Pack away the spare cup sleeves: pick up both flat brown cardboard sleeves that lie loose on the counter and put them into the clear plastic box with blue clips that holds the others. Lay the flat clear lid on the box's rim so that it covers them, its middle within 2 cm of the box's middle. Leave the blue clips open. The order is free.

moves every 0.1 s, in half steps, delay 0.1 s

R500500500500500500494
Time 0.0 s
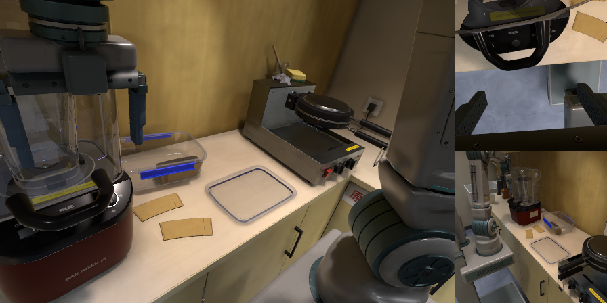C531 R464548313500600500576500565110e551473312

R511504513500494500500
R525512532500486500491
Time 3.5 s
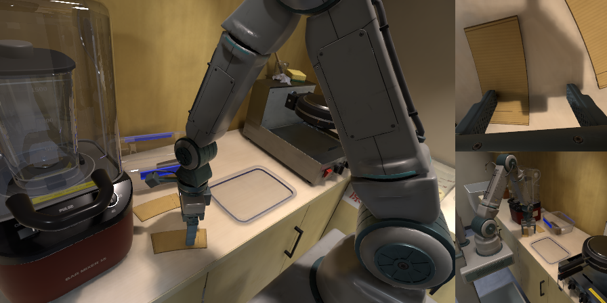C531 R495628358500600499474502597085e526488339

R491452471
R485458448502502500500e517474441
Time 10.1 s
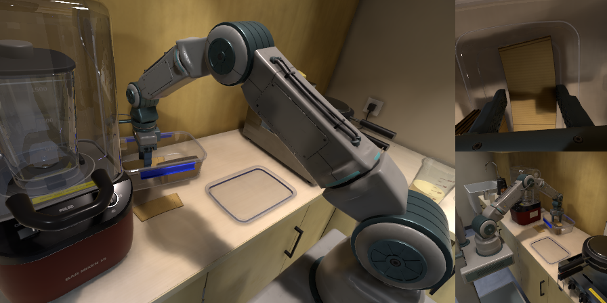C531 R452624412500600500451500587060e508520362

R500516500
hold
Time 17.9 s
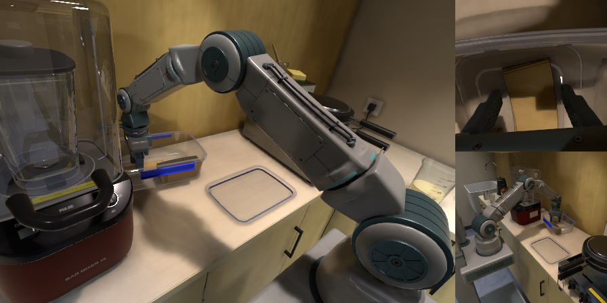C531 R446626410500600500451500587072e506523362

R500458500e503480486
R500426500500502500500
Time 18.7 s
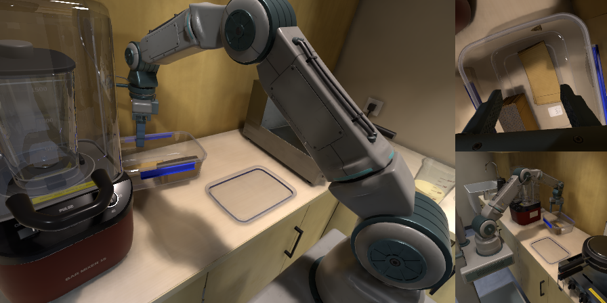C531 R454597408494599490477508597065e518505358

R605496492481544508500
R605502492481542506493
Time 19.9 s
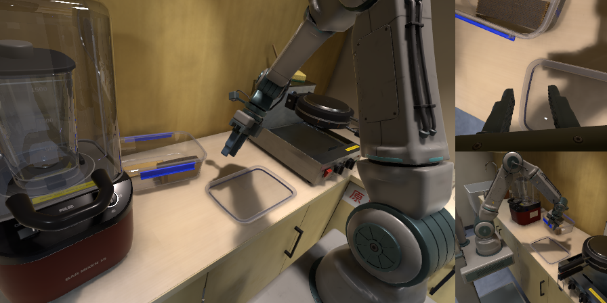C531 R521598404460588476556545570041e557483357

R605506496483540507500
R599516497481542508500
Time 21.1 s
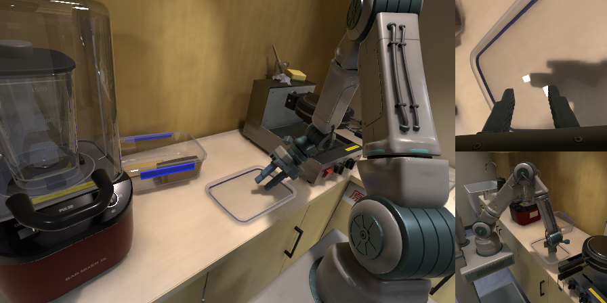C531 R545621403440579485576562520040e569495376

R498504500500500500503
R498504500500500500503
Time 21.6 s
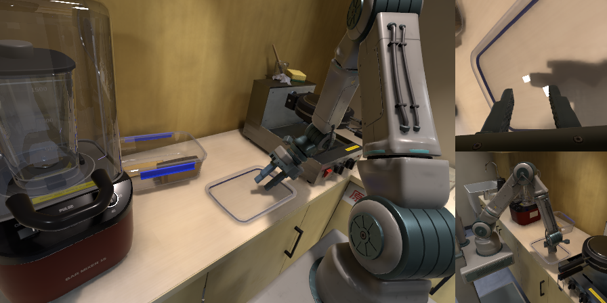C531 R545621403440579485576562519042e569495376

R513504487497498506500
R525504472497498512500
R536504463497500516500
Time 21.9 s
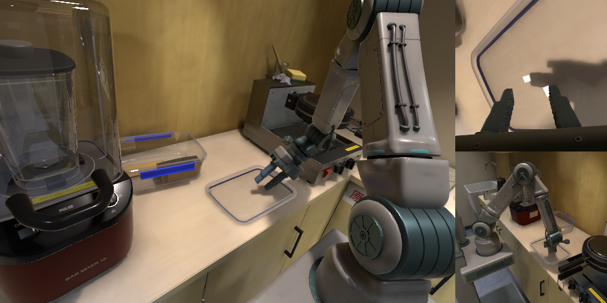C531 R547620401438577484575564519042e572495377

R536502459496500518500e537512515
R538502457494500518500
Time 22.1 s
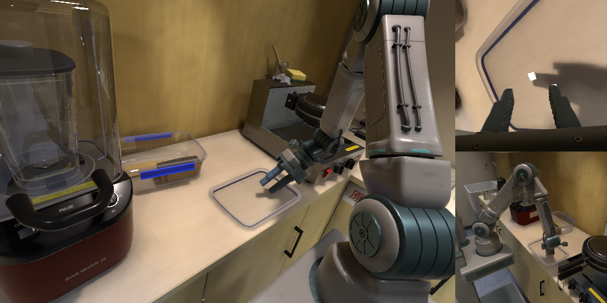C531 R551620398434573483571568518042e576496378

R540504457494500518500
R538504459497500516500
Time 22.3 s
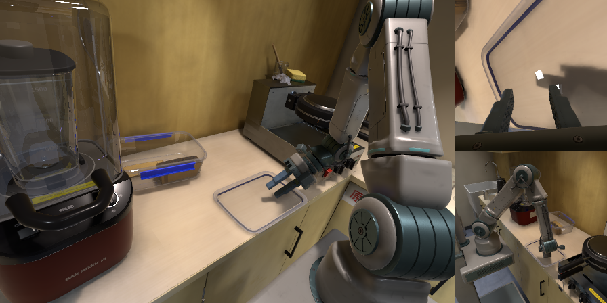C531 R555620393429568482566573517042e580497379

R531504465497498514500
R518506478497498508500
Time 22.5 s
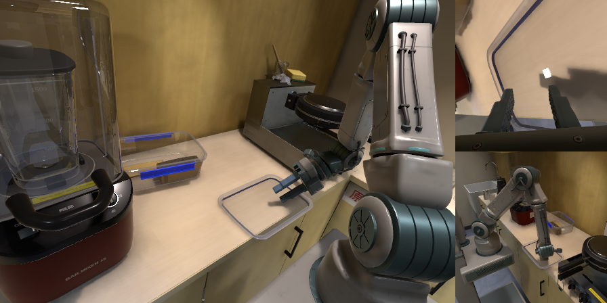C531 R558619390425564482562577516042e584498380

hold
R502506496
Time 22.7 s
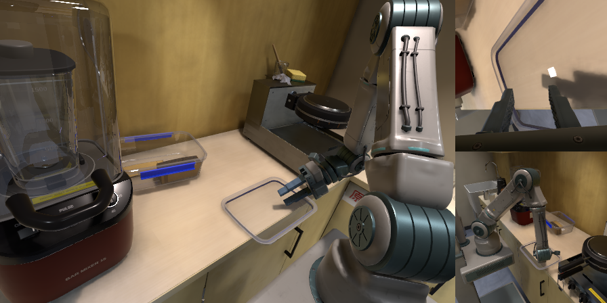C531 R560619388423561481559579516042e585499380

hold
R503504494498500500500
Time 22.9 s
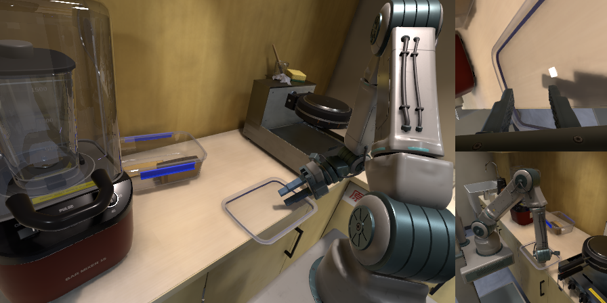C531 R560619388423561481559579516042e585499380

R511490487495500510500
R526474478492500517500
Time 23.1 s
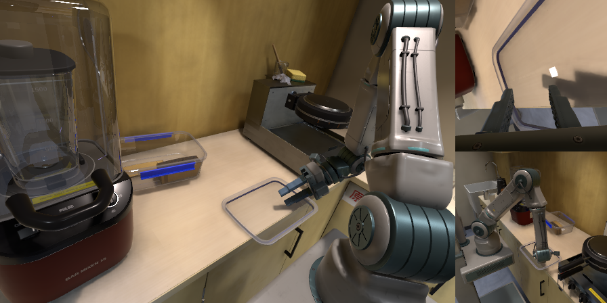C531 R561618387422559480557581515043e587500381

R551472465492500523500
R573480448492500523500
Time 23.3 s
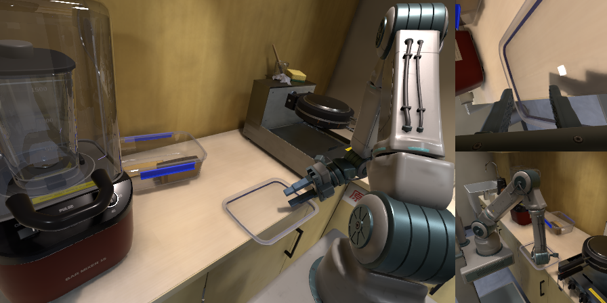C531 R565615384417552479551585512043e592501381

R584488441492500525500
R581494445492500525500
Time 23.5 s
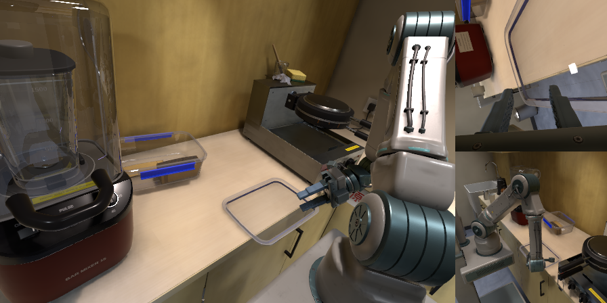C531 R574614378413544478543590510043e600504381

R564512460489500531500
R544532476487500535500
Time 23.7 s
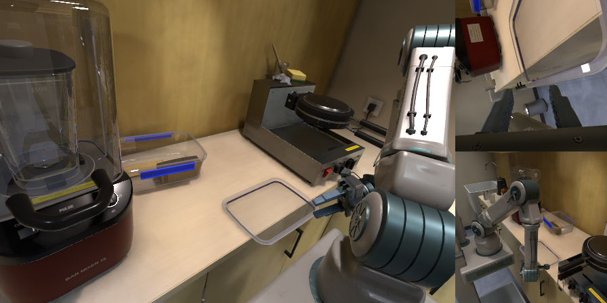C531 R581614373409533477533594506043e609511383

R527550494486500539500e566624544
R516554505487500537500
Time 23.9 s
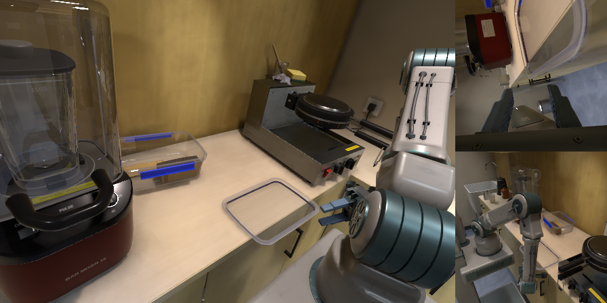C531 R585619372405519476519598502043e616523387

R499546516489500529500
R485532527492500519500
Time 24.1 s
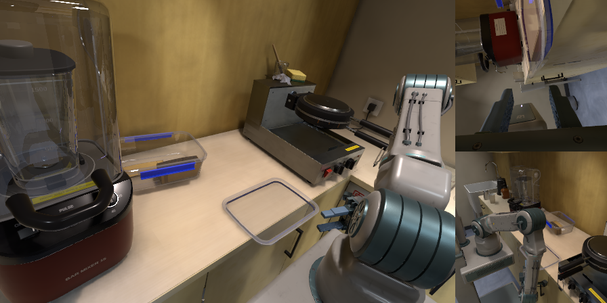C531 R585625374403505475506600497043e620535391

R473518534497500510500
R468508537
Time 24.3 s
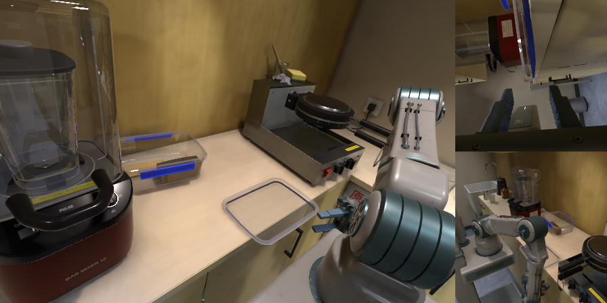C531 R582627377403502475503600496043e620539392

R471502533
R477502528
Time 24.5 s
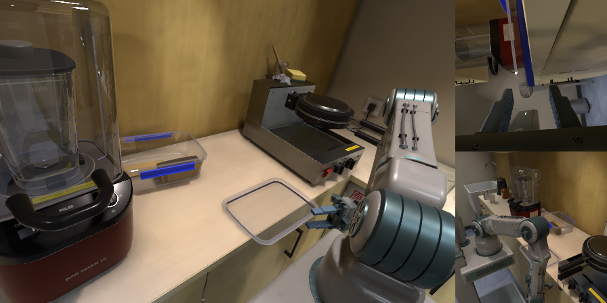C531 R579627381403502475503600496043e618539393

R486502517
R493500505
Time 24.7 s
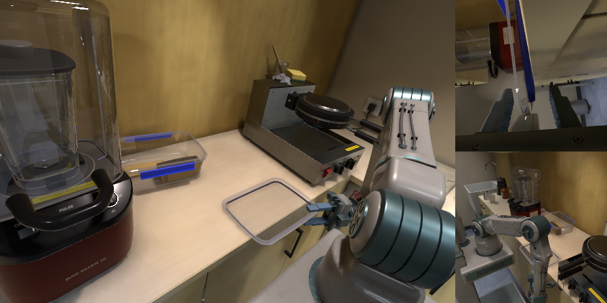C531 R578627383403502475503600496043e617539394

hold
hold
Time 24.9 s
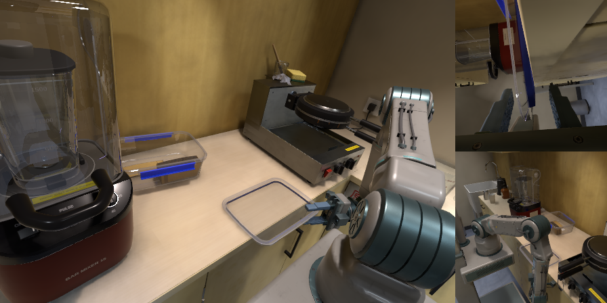C531 R577627383403502475503600496043e617539394

R500500500500500500460
R500500500500500500460
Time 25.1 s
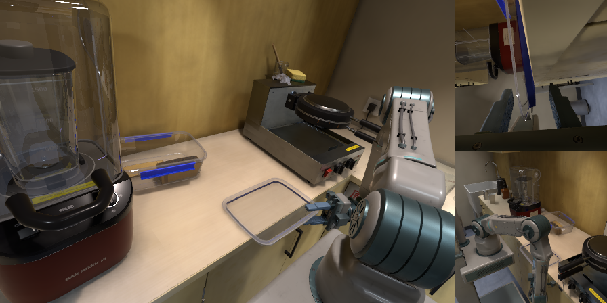C531 R577627383403502475503600496035e617539394

R500500500500500500465
hold
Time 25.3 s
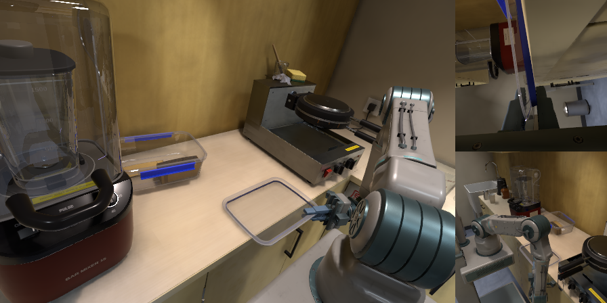C531 R577627383403501475503600496012e617539394

R500498500
R498474498502500498500
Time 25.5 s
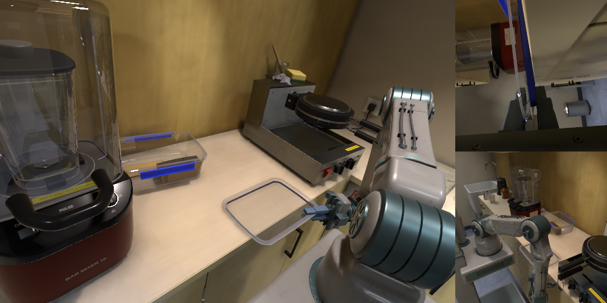C531 R577626383403501475502600496011e617539394

R495446493504500500500
R483418484504502502500e482424478
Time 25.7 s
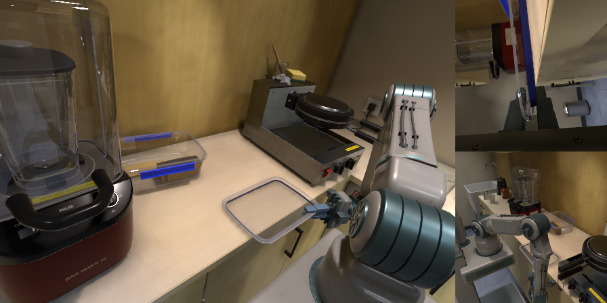C531 R576619382403502475503600498011e616533392

R474404480504504504500e474412472
R462402478504504504500
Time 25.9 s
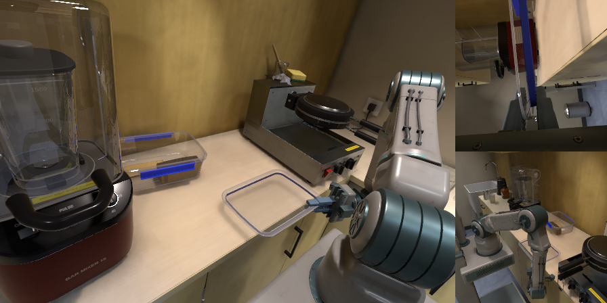C531 R574611380403502477502600499011e613524389

R452410480504504504500
R429434489502504504500
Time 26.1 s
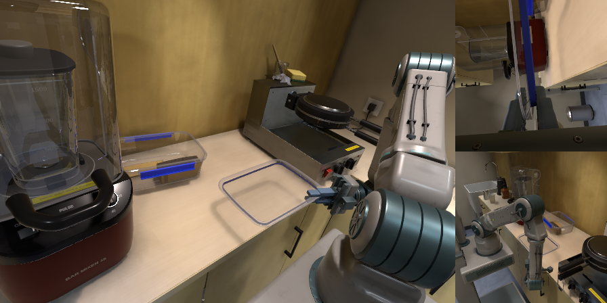C531 R568600378402501479501600500011e610515385

R408462498500506502500
R395486504
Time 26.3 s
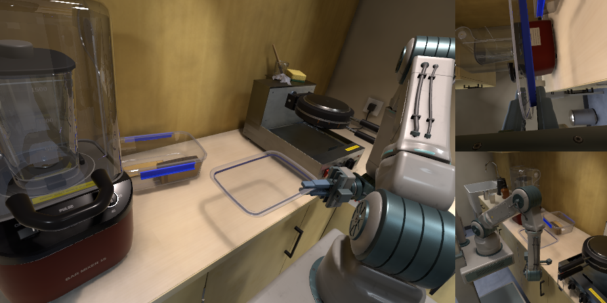C531 R560597378402501480501600500011e605510384

R393498508500504502500
R390502512500504502500
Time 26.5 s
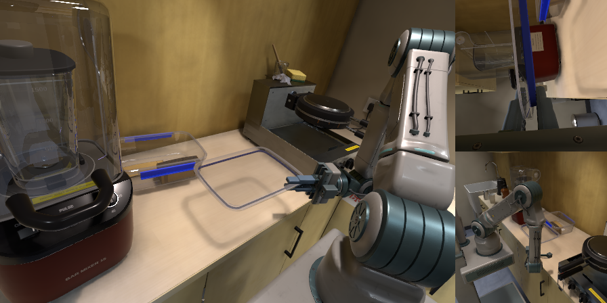C531 R549597379402500481500600500011e600509385

R392504514500506500500
R392504518500506500500
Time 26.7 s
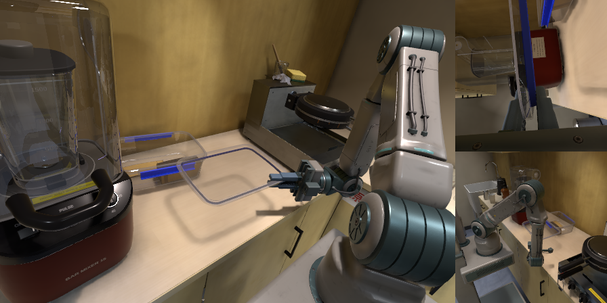C531 R535597380401500484501600500011e594509387

R393504524
R395504533500504500500
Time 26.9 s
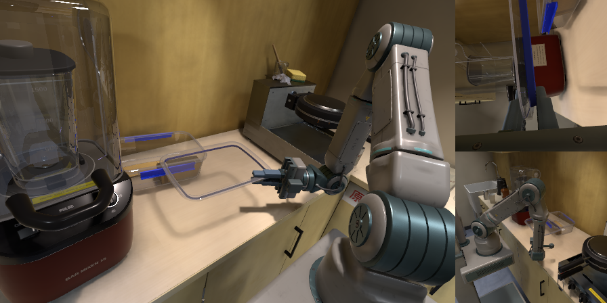C531 R526598382401500484500600499011e589509388

R398502541500506500500e439504510
R399504547500506500500
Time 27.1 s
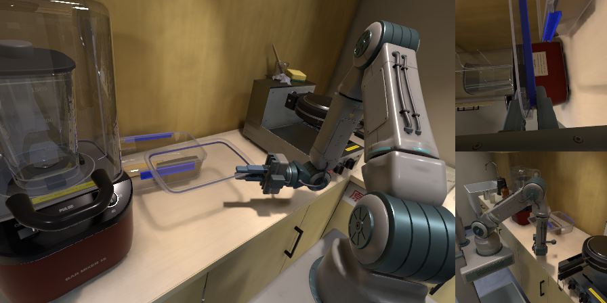C531 R516598386401501486501600499011e582510389

R403504551502506500500
R411504548
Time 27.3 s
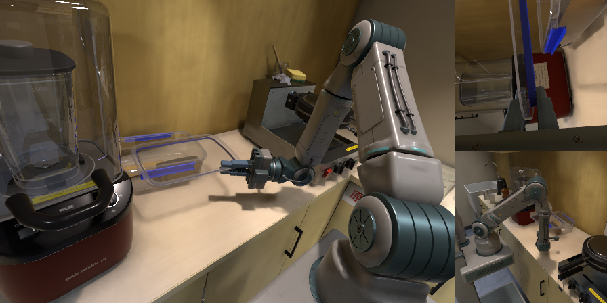C531 R505598391401501488501600499011e576511390

R424502543500504502500
R445502533500504502500
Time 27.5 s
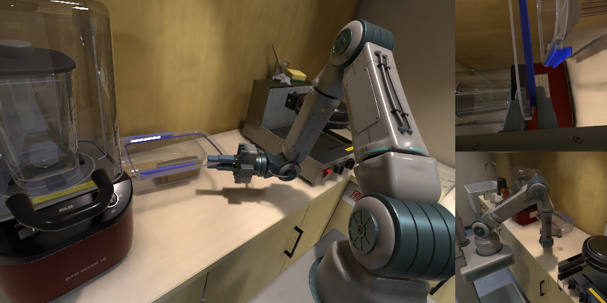C531 R495598396401500489500600499011e572512391

R466502523
R485500511500502500500
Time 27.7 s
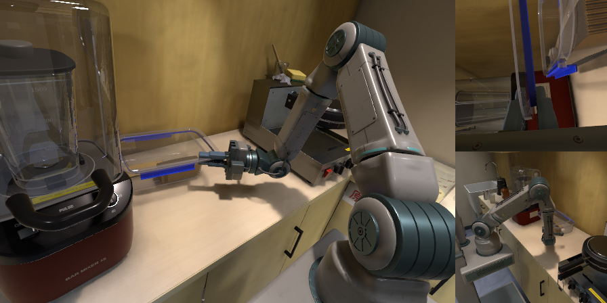C531 R493599398401501490501600499011e570513392

hold
hold
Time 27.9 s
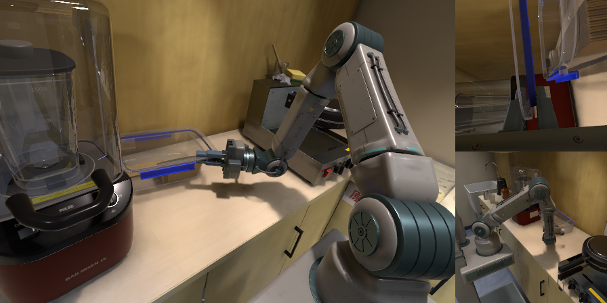C531 R492599398400501490501600499011e570513392

hold
R500514502500502500500
R500524502498504500500
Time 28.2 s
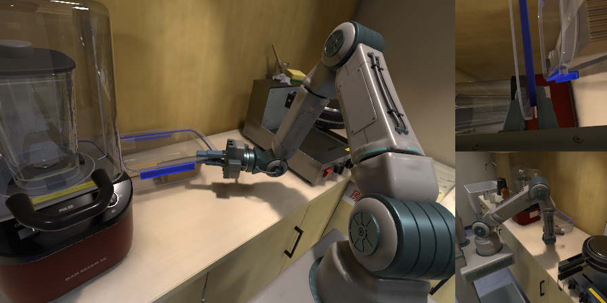C531 R492599398400501490501600499011e570514392

R500528500498504500500
R500522500
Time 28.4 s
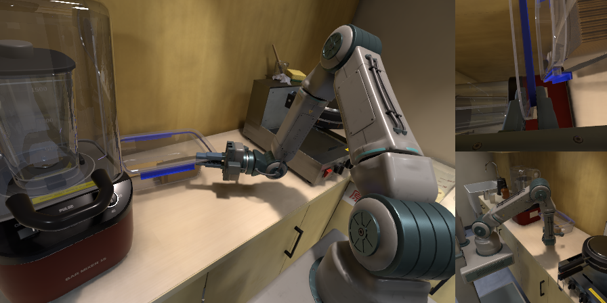C531 R492602398400501492501600498011e570516394

R500512500
R500504500
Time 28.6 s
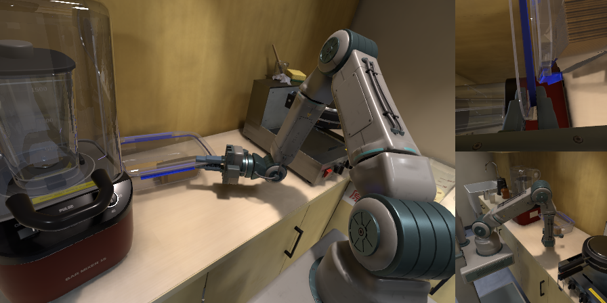C531 R492604398400501492501600498011e570518395

hold
hold
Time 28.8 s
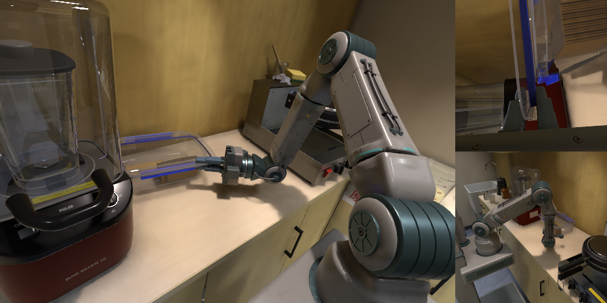C531 R492604398400501492501600498011e570518395

R500500500500500500514
hold
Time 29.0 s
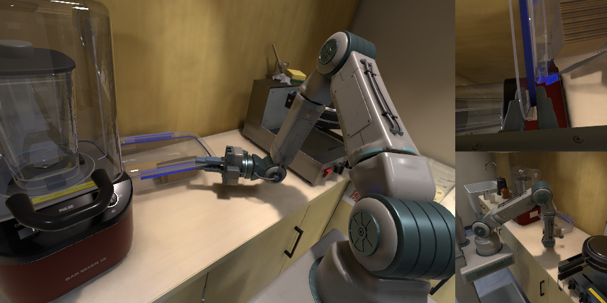C531 R492604398400501492501600498023e570518395

hold
hold
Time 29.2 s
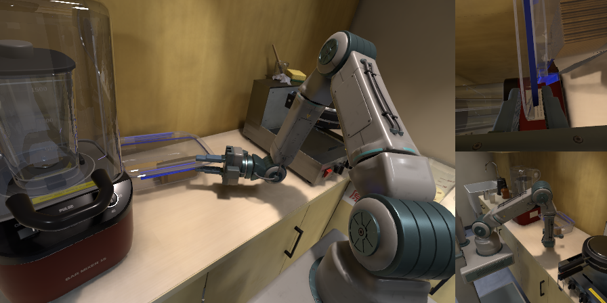C531 R492604398400501492501600498025e570518395

R502498496
R512498479502498498500
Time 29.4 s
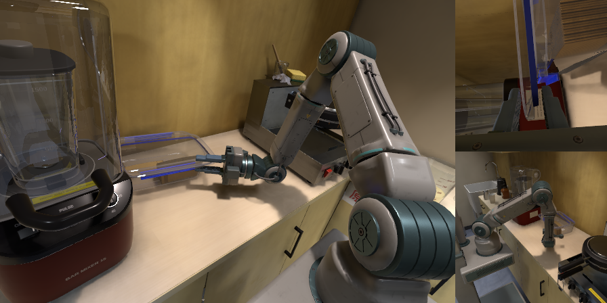C531 R493604398400501492501600498025e570518394

R524498460507498495500
R524490456515496487500
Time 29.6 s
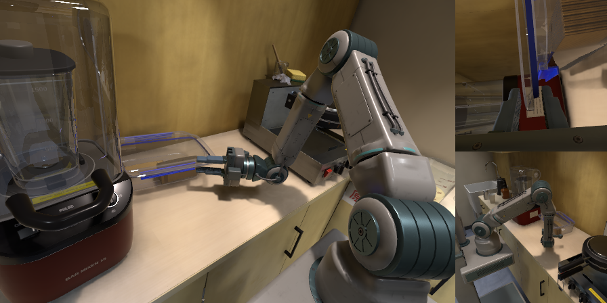C531 R495604394400503492503600500025e570516394

R518478461524492480500
R504460476535486471500
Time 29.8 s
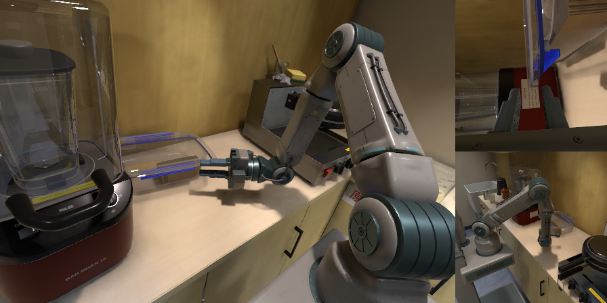C531 R497601389402513489512599512025e570509389

R495450491544482462507
R483456507548482458500
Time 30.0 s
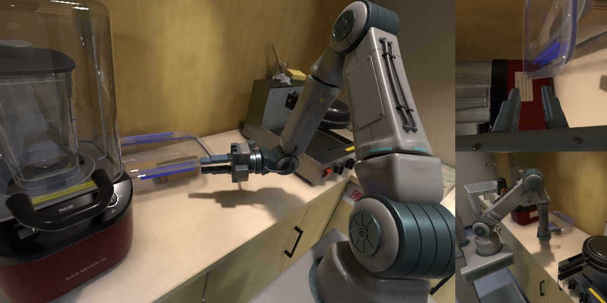C531 R497597389404525486522595525032e567497378

R477472514548482458511
R470490523546482458500
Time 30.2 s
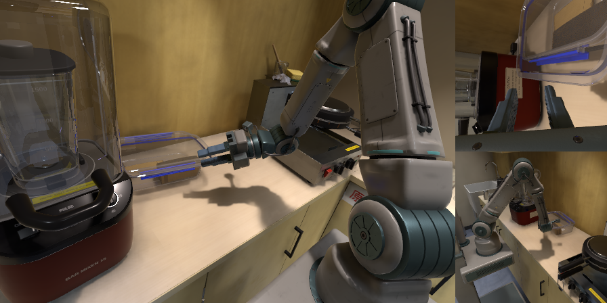C531 R494594390410542486533584542043e564488368

R465502529548482458512
R463508531548482458500
